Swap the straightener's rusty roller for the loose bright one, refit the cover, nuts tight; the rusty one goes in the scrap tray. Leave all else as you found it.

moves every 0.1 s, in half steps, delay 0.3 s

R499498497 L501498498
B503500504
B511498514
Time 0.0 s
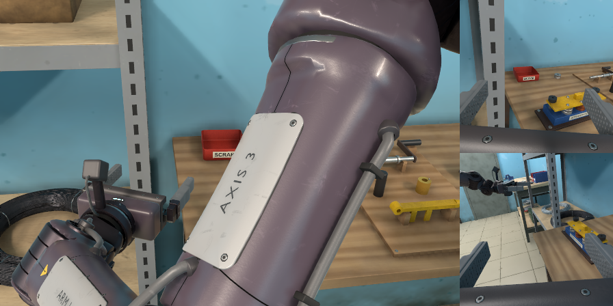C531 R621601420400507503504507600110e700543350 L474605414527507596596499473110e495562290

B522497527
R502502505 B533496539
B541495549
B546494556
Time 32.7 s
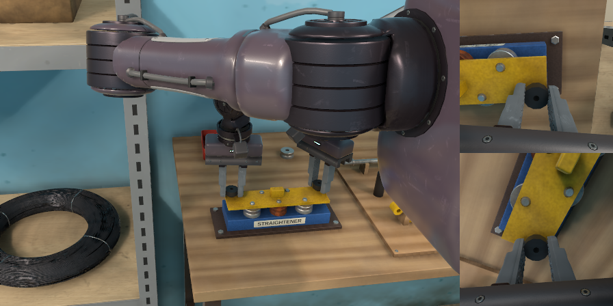C531 R552647474500600500422500562025e612533459 L505647465500600500403500477025e468556407

hold
R503500497500500500500
hold
hold
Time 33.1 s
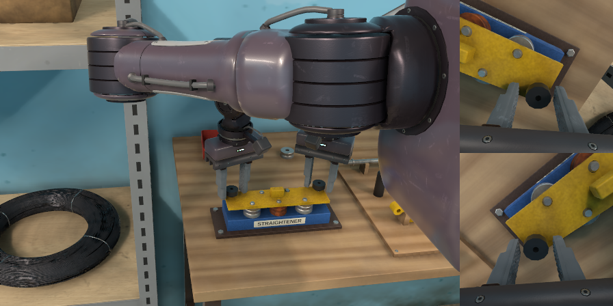C531 R552647474500600500407500538040e611532459 L505647465500600500414500450040e468557407

hold
R503498499500546500500 L503498499500546500500
R503498499500592500500 L503498499500592500500
R503498499500606500500 L503498499502606501500e501482507
R503500499500608500500 L503498499502608501500
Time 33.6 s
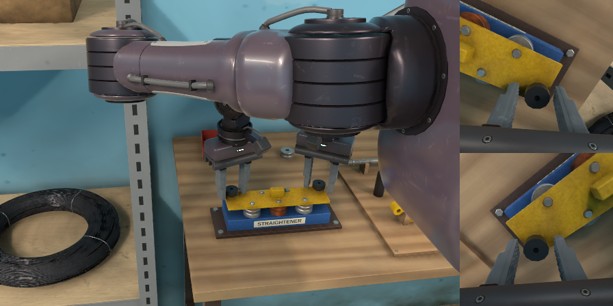C531 R552647474500600500409500542040e611533459 L505647465500600500411500454040e468556407

R503498499500610500500 L501498498500610500500
R503498497500610500500 L502498496500610500500e507482514
R503500497500608500500 L503498499500608500500
R501500498500608500500 L503498499499610502500
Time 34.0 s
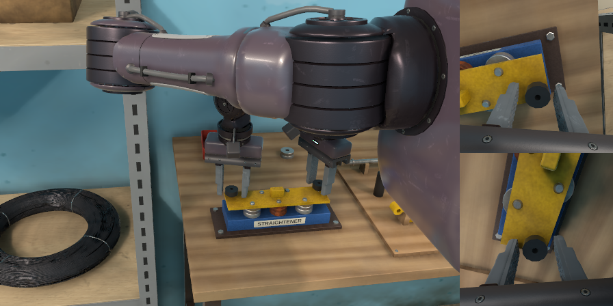C531 R552648474500600500468500595040e616541461 L505647465500600500405500533040e467553407

R501498498500610500500 L503498497500610500500
R503498497500610500500 L503496497500610500500
R503498497500608500500 L501498498500608500500e508476512
R503498499500608500500 L503498499500610500500
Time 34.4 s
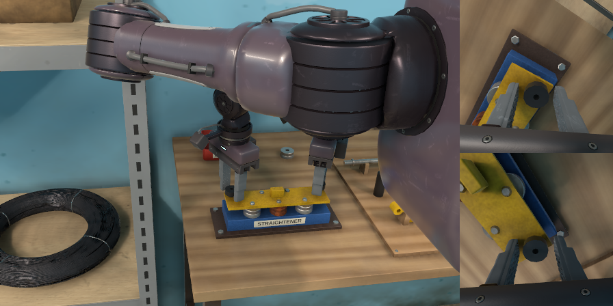C531 R552647474500600500549500587040e619548462 L505647465500600500461500592040e468549409

R503500499500610500500e499518497 L501498498500610500500
R503500497500610500500e494504499 L502498496500608500500
R501498498500608500500e494496499 L503498499502608501500
R501498498500608500500e496502498 L503498499500610500500
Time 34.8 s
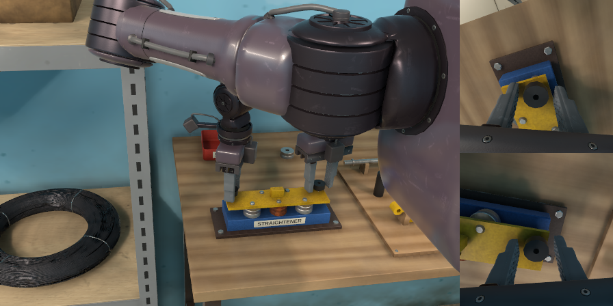C531 R552647474500600499597500523040e621554462 L505647465500600500542500591040e469544411

R501498498500610500500e492502499 L503498499500610500500
R503498497500610500500e494498499 L501498498500610500500
R503498499500610500500e494500499 L502498496500610500500
R503498499500610500500e494500499 L503498497500608500500e510490511
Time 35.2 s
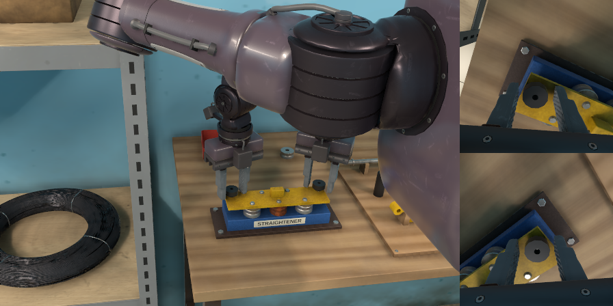C531 R552648474500600500582500443040e620553462 L505647465500600500595500530040e470539412

R503498497500608500500e494504498 L503498499500608500500e508498506
R502498496500608500500e494502498 L501498498500610500500e502502501
R503500497500610500500e494498499 L501498498500610500500
R503498499500610500460e496502498 L503498499500608500460e508498508
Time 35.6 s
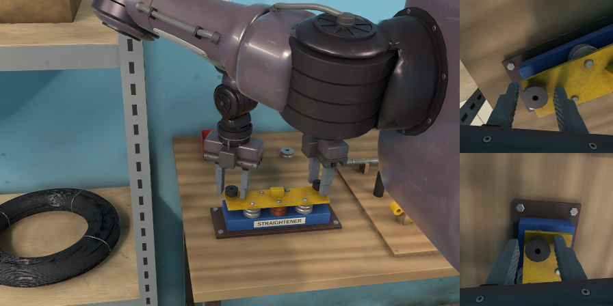C531 R552647474500600500513500401040e620553462 L506647465500600500586500450040e472536413

R503498499500608500500e496502498 L503496499500608500500e501506503
R503500499500600500500e499504497 L502498496500600500500
R501498498499564502500 L501498498500564500500e503500503
L503498499
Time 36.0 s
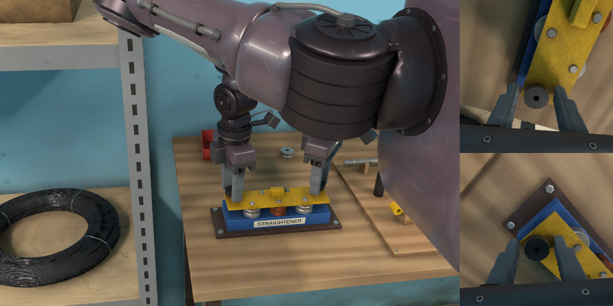C531 R552647474500600500436500424040e620553462 L505647465500600500521500402040e472536413

hold
R503498497500500500500
hold
hold
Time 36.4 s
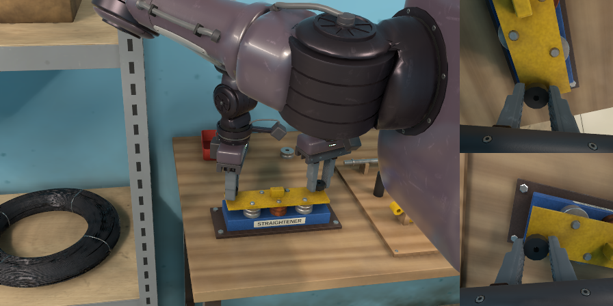C531 R552647474500600500412500453025e621554462 L505647465500600500483500401026e472536413

hold
R503498497500468500500 L503498499500468500500
R503498497500434500500 L503498499500432500500
R503498497500414500500 L503498499500410500500
R503498497500402500500e485470500 L503498499500398500500
R505498498500396500500 L503498499500392500500
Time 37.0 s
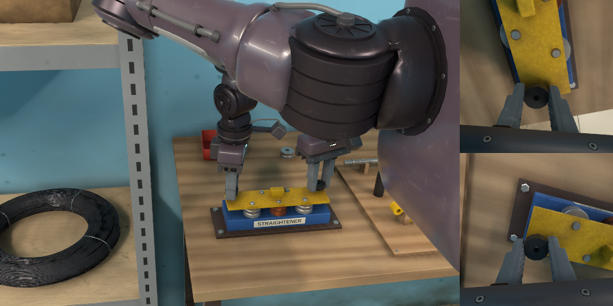C531 R552647474500600500420500439025e620553462 L505647465500600500500500400026e471537413

R505496498500394500500 L503498497500390500500
R504496500500394500500 L503496497500390500500
R504496500500396500500e479468498 L503496497500390500500e499516502
R504496500502396501500 L503496497500390500500
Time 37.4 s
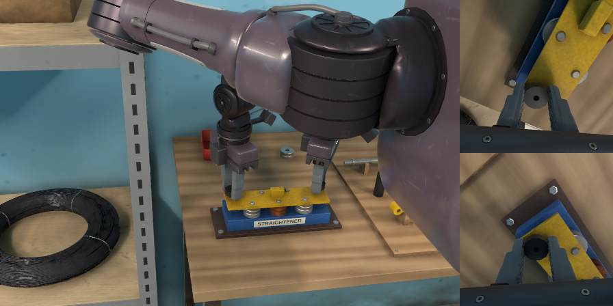C531 R551647473500600500483500401025e618546462 L505647465500600500570500429026e469543411

R504496500502396501500 L503496497500390500500
R504496502503396499500e479468493 L503496497500392500500
R504496502502396501500 L503496497500392500500
R504496502502394501500 L505496498500390500500
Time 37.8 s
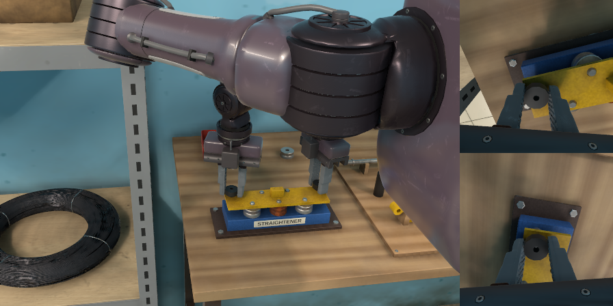C531 R552647473500600499559500419025e615540461 L505647465500600500600500504026e468547409

R503496503502394501500e483484493 L505496498500390500500
R503496503502396501500e493496497 L505496498500390500500
R503494503502396501500e496500498 L505494498500390500500
R501494503502396501500e496498498 L505494498500392500500
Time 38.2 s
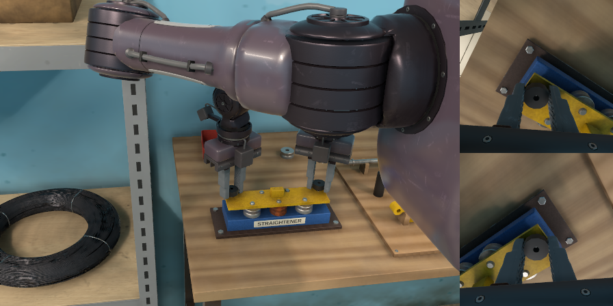C531 R552647473500600499599500486025e612534459 L505647465500600500564500577026e468551408

R501494503501396503500e494498498 L505494498500392500500e503502503
R502494501501396503500e496500498 L505494498500390500500e505494509
R502494501501394503500e500500500 L505494498500390500500
R500494500501394503500e496500498 L505494498500390500500e504498506
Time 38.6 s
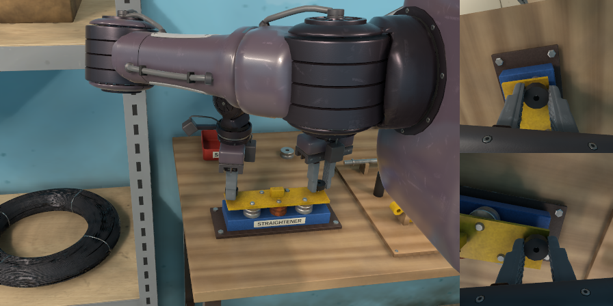C531 R552647473501600499580500560025e612533459 L505647465500600500487500599026e467553407

R500494500501394503500e500502500 L504494500500390500500
R500494500501396503500e500506500 L504494500500392500500e505504504
R500496500500396500500e497506501 L504496500500390500500e504496506
R501498498500396500500e492508499 L503498499500390500500
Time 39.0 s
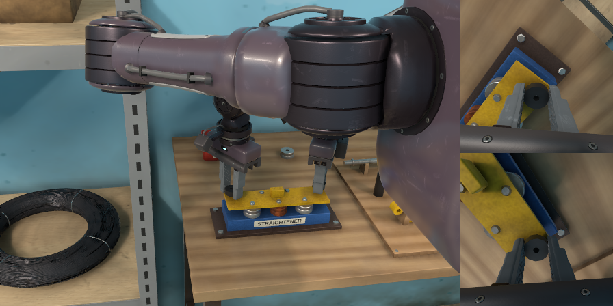C531 R552647473500600500512500599025e612533459 L505647465500600500417500556026e467553407

R501498498500398500500e493498497 L503498499500394500500
R503498499502408501500 L503498499502404501500
R503498499500424500500 L503498499502420501500
R503498499500456500500 L503498497501454498500
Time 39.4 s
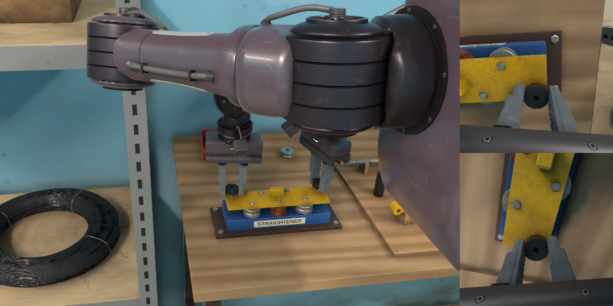C531 R552646474500600500438500578025e612532459 L505646465500600499403499477026e468554407

hold
L503498499500498500500
R503498499500500500500
hold
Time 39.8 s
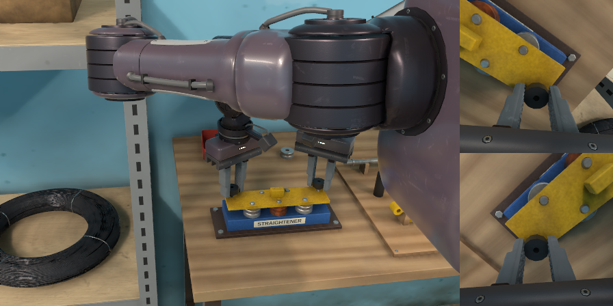C531 R552646474500600500409500543025e610529458 L505646465500600500424500435026e467556406

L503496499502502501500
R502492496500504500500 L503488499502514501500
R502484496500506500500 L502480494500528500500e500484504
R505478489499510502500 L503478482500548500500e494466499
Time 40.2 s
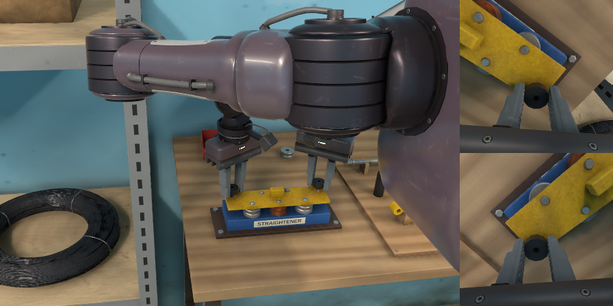C531 R552646474500600500409500542025e610529458 L505646465500600500424500435026e467556406

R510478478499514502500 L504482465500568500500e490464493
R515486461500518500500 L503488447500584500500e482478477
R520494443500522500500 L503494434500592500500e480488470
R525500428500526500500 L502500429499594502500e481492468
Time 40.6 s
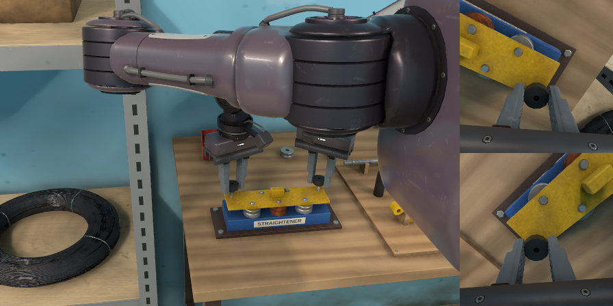C531 R552643472500600500412500548025e612527458 L505643463500600500409500459027e465550405

R526502420500530500500 L504502434499594502500e481490468
R524516430500530500500 L505512443498594499500
R519530447500530500500 L505522454498594499500
R512548468500530500500 L503534468500594500500
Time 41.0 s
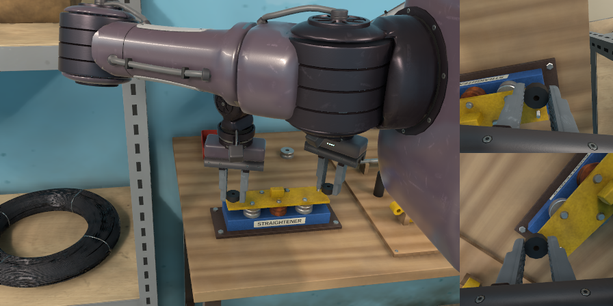C531 R556642459500600500422500563025e617527460 L506642449499600500404499527026e460547396

R507562483500528500500 L502546481500594500500
R503560493500524500500 L500556489500592500500
R503550497500520500500 L502556496500586500500
R503540499500512500500 L503548497500568500500
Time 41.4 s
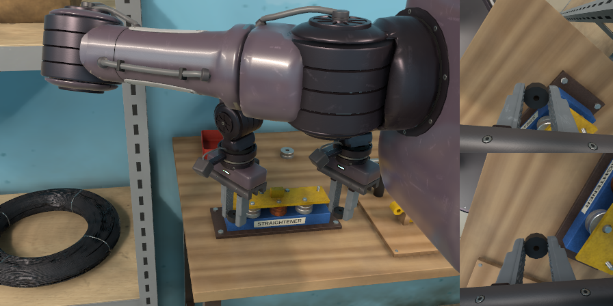C531 R560651449500600500439500579025e616536461 L506648440500600500445500584026e459549394

R501530498500506500500 L503536497502548501500
R501518498 L503526499502526501500
R503510497502502501515e508520501 L503516499500510500514
Re508520501 L501508498500502500500
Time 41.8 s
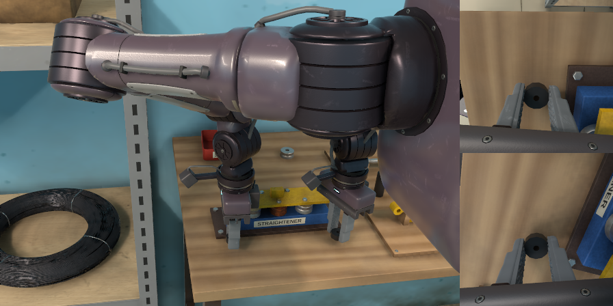C531 R560661449500600500449500586025e614544461 L506660440500600499500501600026e461553396

hold
hold
hold
R500502500
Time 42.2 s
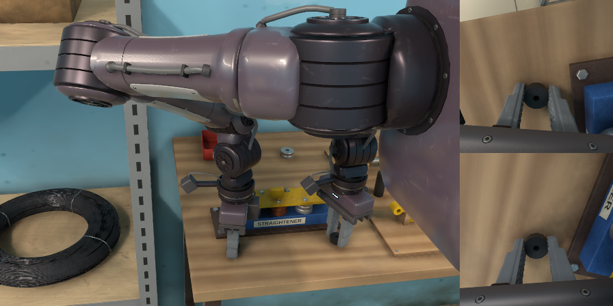C531 R559662449500600501451499587025e616545461 L506663440500600500508500600026e461553397

hold
hold
hold
R503498499
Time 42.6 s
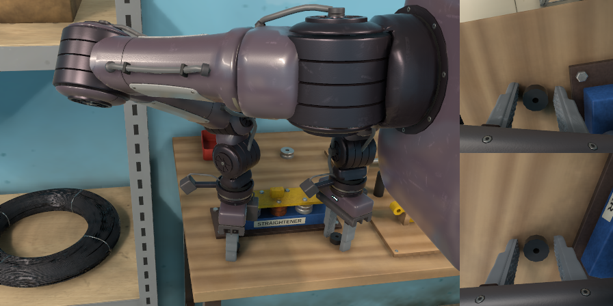C531 R559664449500600500450500587040e615546461 L506664440500600500508500600040e461554397

hold
R503496499 L503496499
R503488499 L503488499
R503474499498500504500 L503476499502502501500
R499452497496504514500 L502460501510516502500
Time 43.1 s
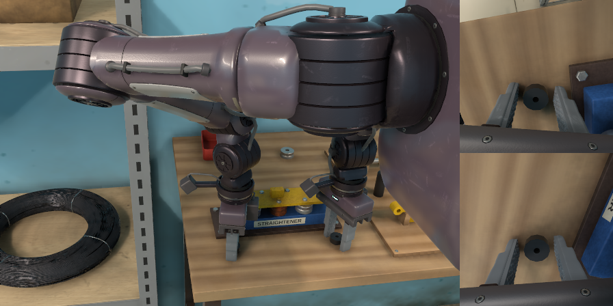C531 R560664449500600500450500587040e615546461 L506663440500600500508500600040e461553397

R495434496496510524500 L503444503518534503500
R492420499493514536500 L506436507528552510500
R489418500487516545500 L512436512537566516504
R476430509486516548500 L528450516539572521500e488482467
